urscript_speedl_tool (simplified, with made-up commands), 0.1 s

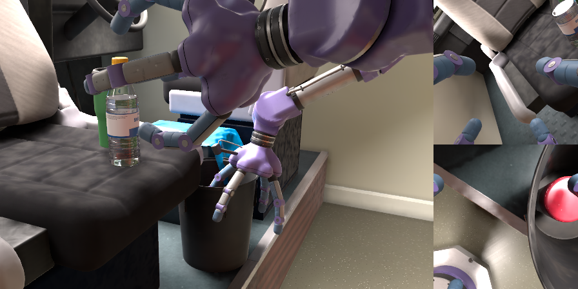R 73 502 1034, -25 96 -14, 57 26 78, 195, tips 0 -110 179, 110 0 179, 0 110 179, -110 0 179. L -96 83 535, -82 29 49, 52 2 86, 109, tips 0 65 179, 65 0 179, 0 -64 179, -65 0 179. Camera 713, 0 30 95, 100 -1 0

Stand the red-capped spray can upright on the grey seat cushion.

right: speedl(in_tool([0.004, 0.000, 0.066, 0.00, 0.00, 0.00]), a=5)
right: rq_move(0)
right: set_thumb([0.000, 0.000, 0.000])
right: set_index([0.000, 0.000, 0.000])
right: set_middle([0.000, 0.000, 0.000])
right: set_ring([0.000, 0.000, 0.000])
left: speedl(in_tool([0.000, 0.000, 0.000, 0.00, 0.00, 0.00]), a=5)
left: rq_move(112)
left: set_thumb([0.000, 0.000, 0.000])
left: set_index([0.000, 0.000, 0.000])
left: set_middle([0.000, 0.000, 0.000])
left: set_ring([0.000, 0.000, 0.000])
